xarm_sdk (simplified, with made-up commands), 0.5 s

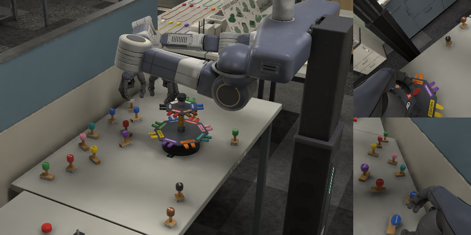R 645 -174 100, -17 13 -98, 64 77 0, 41, tips 15 19 124, 23 75 126, 6 74 126, -10 40 66, -21 39 60. L 431 1 222, 19 3 -98, 98 -4 18, 46, tips 15 -16 124, 24 -77 125, 6 -77 125, -10 -40 66, -22 -39 59. Base. Camera -366 1414 1005, 41 -78 -47, -89 -46 1
right.set_servo_cartesian([645.4, -173.9, 100.2, -179.8, -12.3, 140.0])
right.set_gripper_position(360)
right.move_thumb(14.7, 19.0, 124.3)
right.move_index(23.4, 74.8, 125.6)
right.move_middle(6.5, 74.4, 125.6)
right.move_ring(-9.7, 40.3, 65.6)
right.move_little(-20.9, 38.8, 59.8)
left.set_servo_cartesian([430.9, 0.9, 222.1, 169.4, -2.0, 88.1])
left.set_gripper_position(405)
left.move_thumb(15.4, -16.4, 124.1)
left.move_index(23.8, -76.9, 125.3)
left.move_middle(5.8, -77.3, 125.4)
left.move_ring(-9.8, -40.0, 65.9)
left.move_little(-21.7, -38.8, 59.5)
base.move(0.0, 0.0, 0.0)

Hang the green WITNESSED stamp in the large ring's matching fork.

right.set_servo_cartesian([647.9, -172.8, 99.4, -180.0, -12.0, 139.9])
right.set_gripper_position(362)
right.move_thumb(14.6, 19.2, 124.3)
right.move_index(23.5, 74.7, 125.6)
right.move_middle(6.5, 74.3, 125.6)
right.move_little(-20.6, 38.9, 59.9)
left.set_servo_cartesian([473.0, 60.1, 201.2, 171.2, -3.6, 119.6])
left.move_thumb(15.2, -16.5, 124.1)
left.move_index(23.9, -76.8, 125.3)
left.move_middle(5.9, -77.2, 125.5)
left.move_ring(-9.8, -39.8, 66.1)
left.move_little(-21.5, -38.8, 59.6)
base.move(-0.2, -0.1, 0.0)
